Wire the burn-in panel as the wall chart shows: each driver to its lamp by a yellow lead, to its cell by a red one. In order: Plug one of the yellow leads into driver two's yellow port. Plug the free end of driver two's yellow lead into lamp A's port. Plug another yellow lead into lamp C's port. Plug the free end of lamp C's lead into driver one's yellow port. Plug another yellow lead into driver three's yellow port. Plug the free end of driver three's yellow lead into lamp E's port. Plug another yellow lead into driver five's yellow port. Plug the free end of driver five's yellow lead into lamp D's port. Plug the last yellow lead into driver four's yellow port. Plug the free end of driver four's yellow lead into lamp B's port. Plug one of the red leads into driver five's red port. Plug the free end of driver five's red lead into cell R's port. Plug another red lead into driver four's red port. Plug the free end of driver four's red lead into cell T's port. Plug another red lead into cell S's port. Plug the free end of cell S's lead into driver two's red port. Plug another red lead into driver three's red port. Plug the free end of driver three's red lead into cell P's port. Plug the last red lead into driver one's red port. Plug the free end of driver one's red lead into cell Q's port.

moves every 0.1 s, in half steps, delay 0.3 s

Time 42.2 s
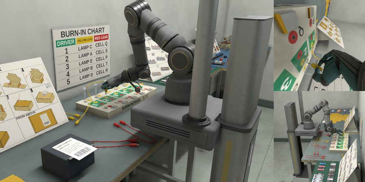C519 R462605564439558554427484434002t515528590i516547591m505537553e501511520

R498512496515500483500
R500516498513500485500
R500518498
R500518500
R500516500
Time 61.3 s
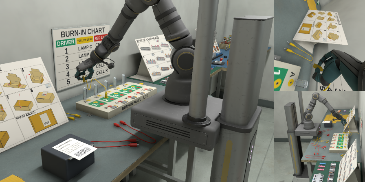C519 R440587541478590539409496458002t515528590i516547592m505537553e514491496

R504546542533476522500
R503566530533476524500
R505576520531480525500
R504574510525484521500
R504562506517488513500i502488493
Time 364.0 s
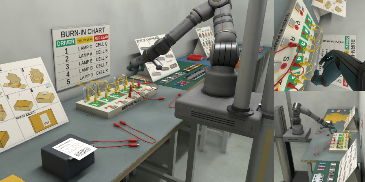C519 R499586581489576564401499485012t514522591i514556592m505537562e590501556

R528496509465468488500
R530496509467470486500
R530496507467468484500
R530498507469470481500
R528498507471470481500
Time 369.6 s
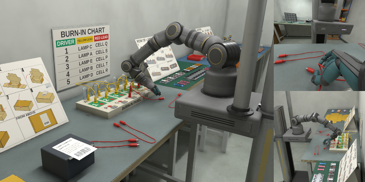C519 R530617582554578532545505411012t514522591i514556592m505537562e546534560

R508526506
R504524504
R502520502
R500514500
hold
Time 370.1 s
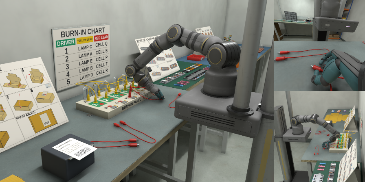C519 R534623584553579531545505411012t514522591i514556592m505537562e548537562

hold
hold
hold
R500500500t500504500i500495500
R500498500
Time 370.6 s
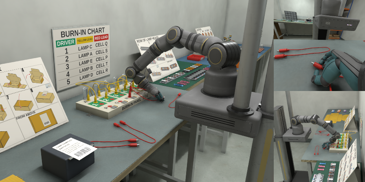C519 R534625584553579531545505411012t514522591i515556592m505536562e547539562

Rt500504500
Rt500503500i501495500
Ri501495500
Rt500502500i501495500
Rt500501498i500496498
Rt501511494i502489493m500500498
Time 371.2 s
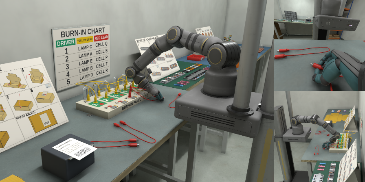C519 R534625584553579531545505411005t515526591i515551592m505536562e547539562

Rt503518489i504483487m500500497
Rt503520488i504482487
R502494500m500500497
R502488500t502516492i503485491m500500497
R500478500t501512494i502488493
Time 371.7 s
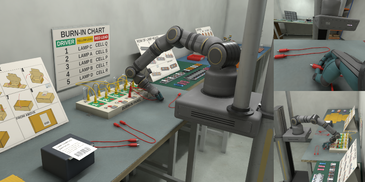C519 R534625584553579531545505411002t515528590i516548591m505537561e547539562

R500470502t501509496i502490495m500500497
R500462502
R502460500t501510495i500489494m500500497
R500462500
R500468500
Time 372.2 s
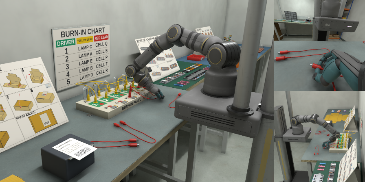C519 R534622584553579531545505411002t515528590i517548592m505537557e548536562

R500476500
R500484500m500501499
R500492500
hold
hold
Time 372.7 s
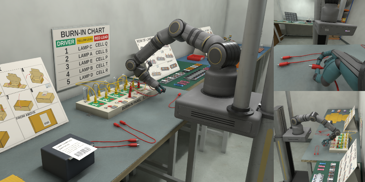C519 R535615584553579531545505411002t513527591i521547592m505537554e550531562

hold
hold
hold
R500488502500506502500t502510495i496492495
R500472502498510506500i496492496
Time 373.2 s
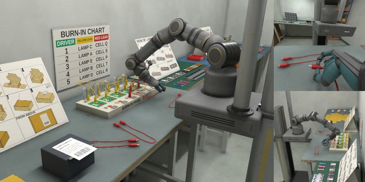C519 R534614584553579531545505411003t513527591i521546592m505538553e550530562

R498444504495520514500t502509496
R498422508491528520500i501492496
R495404512489536525500
R493398514489538527500i502491495
R491406514491540526500t502510495i502490494
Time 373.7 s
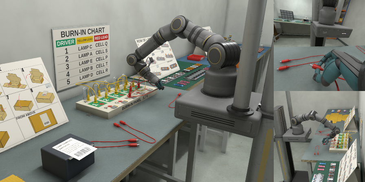C519 R534608584551582526538505408003t514527591i515547592m505538553e552527562

R491420516493540528500t502512494i501489493
R489446519495540528500t503513494i501488493
R489468519495540528500t503514493i500487492
R489486519497540528500t503515492i501486491
R491494516499540528500
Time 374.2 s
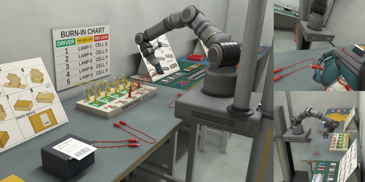C519 R532589586538592508510504401003t513527591i518547592m505538553e563516563

R489498517501538530500
R489500515501538530500
R489498517503538530500
R491500514505540530500
R491498514507540530500
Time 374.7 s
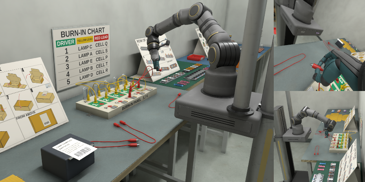C519 R529587589519598499480502402002t514528591i515547592m505538553e571513564

R489500513509538528500
R489498515511538527500
R489500513513538527500e547474482
R489500513513540527500
R489500513515538525500
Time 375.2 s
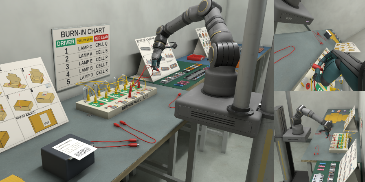C519 R526587593497600501452500412002t514528591i515547592m505538553e581508562

R489500513515538523500
R487500511517538523500
R487500511519538523500
R487500511521538523500
R487500511521538521500
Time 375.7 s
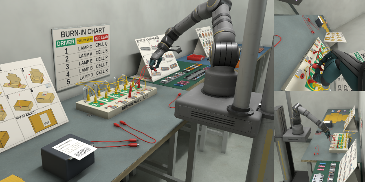C519 R523587596481597515430497429002t514528591i515547592m505538553e590502558

R485500511523538519500
R485502511523538517500
R485502511525538517500
R485504511525536515500
R486504509527536513500
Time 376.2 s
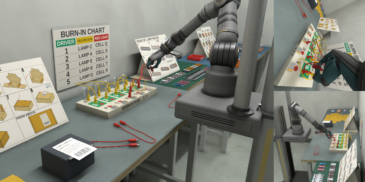C519 R519587599473589537413494451002t514528591i515547592m505538553e597499553

R487506511527536511500e588598544
R485510511529538511500e573614551
R485524513529538511500e547626554
R485544511530538509500e525636557
R488564507528538507500e501644554
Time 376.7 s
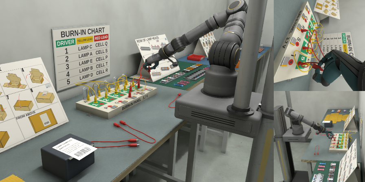C519 R516588601478578559404492475002t514528591i515547592m505538553e612509557

R490576500528536505500e478634549
R492574498522528503500e470608536
R494566496516518501500e469578524
R498550498510510500500e481554513
R500532498
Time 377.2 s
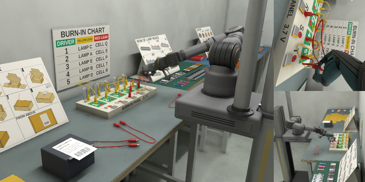C519 R514598604493563578401489500002t514528591i515547592m505538553e617537568

hold
hold
hold
hold
R498504500498500494500
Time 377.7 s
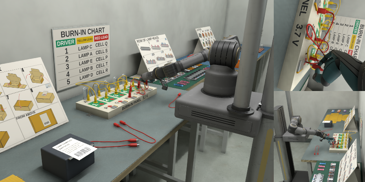C519 R514606603498558582401489506002t514528591i515547592m505538553e613549571

R496508498497500488500
R496514498497500488500
R496516498498500490500
R498518498
R498518498
R500516500
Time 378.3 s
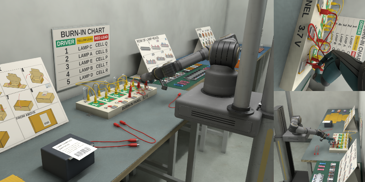C519 R514608603501559581400494506002t514528591i515547592m505538553e611547572

R500512502
R500510500e500510500
R500510498e498512500
R500510496e500510500
R500510494e500508500
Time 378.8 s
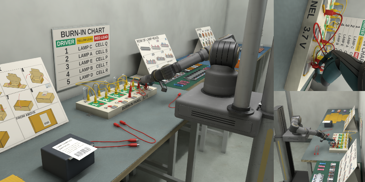C519 R514611603502559581400496506002t514528591i515547592m505538553e609548573

Re500506500
hold
hold
hold
R502508498t504517491i504484489
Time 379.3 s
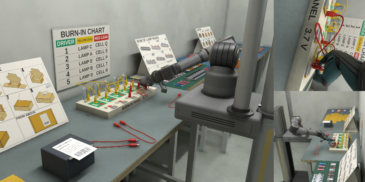C519 R514612602502559581400496506002t513528590i515547592m505538553e609549573

R502510498t504520488i504481486
R502512496t505521487i505480485
R502514498
R502514498t505521487
R502516500
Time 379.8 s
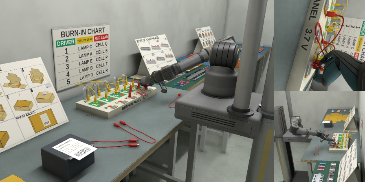C519 R514612602502559581400495506002t513528590i515547593m505538553e609549573

hold
R500510500500500498500
hold
hold
hold
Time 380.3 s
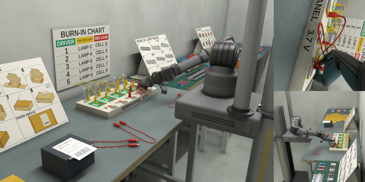C519 R514613602502559581400495506002t512528590i515547593m505538553e609550573

R500504500
R500500500
R500498500
R500496500
hold
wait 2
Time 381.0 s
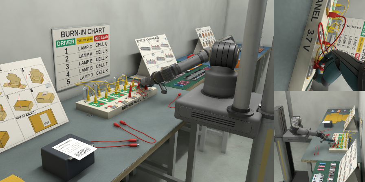C519 R514613602502559581400496506002t513528591i515547593m505538553e609550573

R500498498
R500496498
hold
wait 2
R500500500
hold
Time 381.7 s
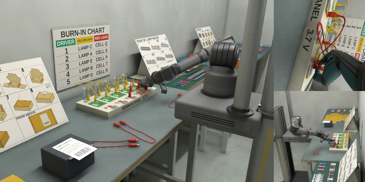C519 R514613602502559581400496506002t514528591i515547593m505538553e609549573

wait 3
Rt502513493i502489491m500499503
Rt501501498i500502497m500500505
Rt500494501i498509499m500498507
Rt500493501i498509499m500499506
Rt500493501i498509500m500500505
Rt500497500
Rt500500499
